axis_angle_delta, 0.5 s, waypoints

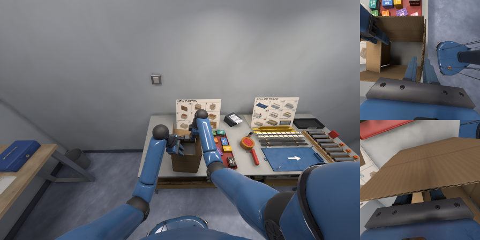R 606 -187 221, 4 17 -98, -97 23 0, 42. L 456 -79 304, 2 -42 -91, -94 31 -16, 20. Base. Camera 109 -13 932, 69 -12 -72, -17 -99 0

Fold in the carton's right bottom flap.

right position: 0.1 0.0 -0.2; rotation: -0.49 0.84 0.23 0.6
left position: 0.8 0.0 1.1; rotation: 0.06 -0.45 -0.89 56.8; gripper: 9.1
base: 0.0 0.0 0.0
